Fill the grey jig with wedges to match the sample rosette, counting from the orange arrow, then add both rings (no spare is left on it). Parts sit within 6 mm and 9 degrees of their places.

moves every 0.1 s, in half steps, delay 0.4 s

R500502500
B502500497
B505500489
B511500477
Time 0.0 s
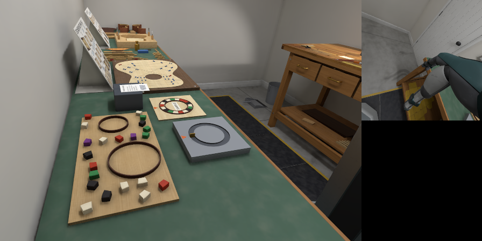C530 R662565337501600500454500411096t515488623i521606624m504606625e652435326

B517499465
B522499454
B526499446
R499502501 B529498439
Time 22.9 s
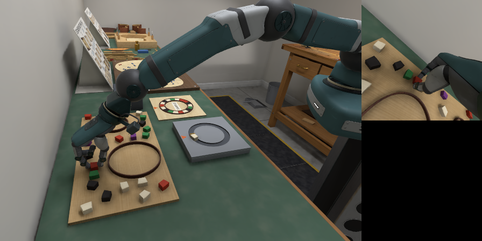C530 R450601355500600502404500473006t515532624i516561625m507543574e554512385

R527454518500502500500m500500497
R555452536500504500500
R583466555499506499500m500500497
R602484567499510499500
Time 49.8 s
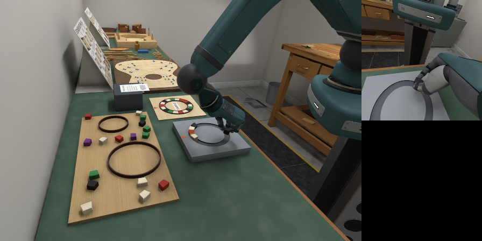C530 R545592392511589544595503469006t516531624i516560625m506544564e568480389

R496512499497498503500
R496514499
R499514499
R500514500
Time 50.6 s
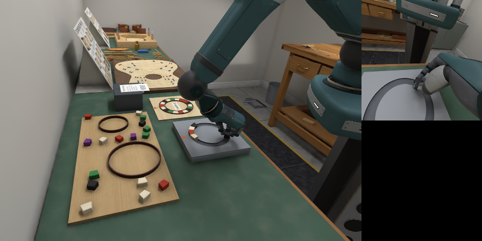C530 R546596392511590542596501472006t516531624i516560625m506544564e566482389

Rt500499500i500501500
Rt500497500i499503500
Rt500496500i499503500
Ri500503500
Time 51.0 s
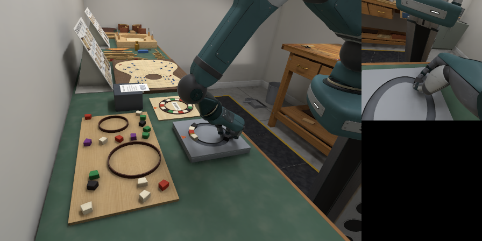C530 R545598392511590542596502472006t515531624i516560625m506544564e565484389

Rt500499500
Ri500502500
hold
hold
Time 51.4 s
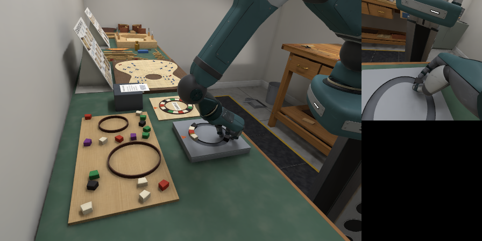C530 R545598392511590542596502472012t515527624i515564625m506544564e565484389

R500486500
R497470500503504506500i500501500
R483468500513520518500i500502500m500500502
R469474504523538528500m500497504
R455484504529554536500t500499500m500499507
R446492504531564543500m500501505
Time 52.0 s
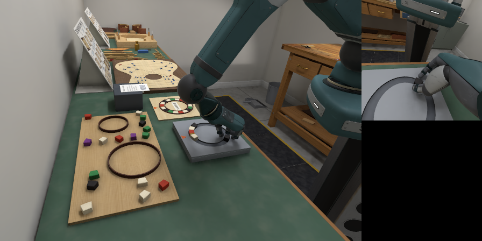C530 R545597392511590542596502472012t515527624i515565625m506544564e566483389

R442498506529572545500m500500504
R441500507525574543500m500500502
R441502510521578542500m500500502
R439502511515580542500m500501502
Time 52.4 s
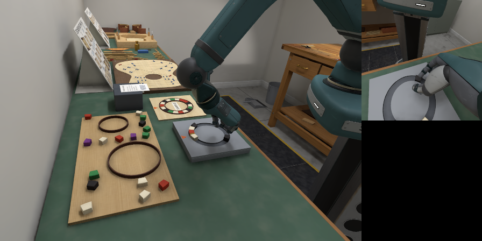C530 R539591393506584554583525451012t515527624i515567625m506542568e569478391

R439502511512582542500
R438500513508584541500
R439500514502584538500
R441500515498584540500
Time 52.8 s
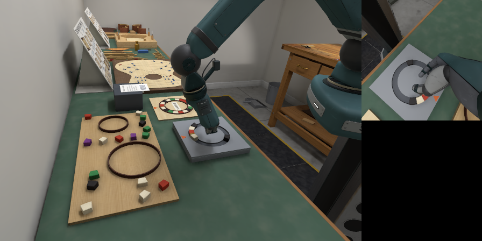C530 R527590394515575564534557425013t515526624i515567625m507543572e570476394

R442500517494586538500
R444498518488586538500
R445498517484584537500
R448500517480582539500
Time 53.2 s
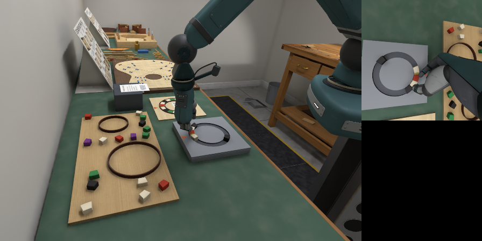C530 R514590397531578554468562429014t515526624i515567625m507544574e571474398

R448500517474580539500
R449502518470578537500
R451506519467574538500
R454512519464570538500
